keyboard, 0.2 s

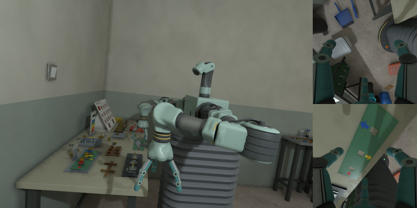R -72 434 1350, 0 100 0, 100 0 7, 114, tips 0 -65 147, 56 32 147, -56 32 147. L 39 338 586, 0 100 0, -14 0 99, 142, tips 0 82 147, 71 -41 147, -71 -41 147. Base. Camera 488, 1 11 99, 99 -11 0

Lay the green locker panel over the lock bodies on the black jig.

R> f2
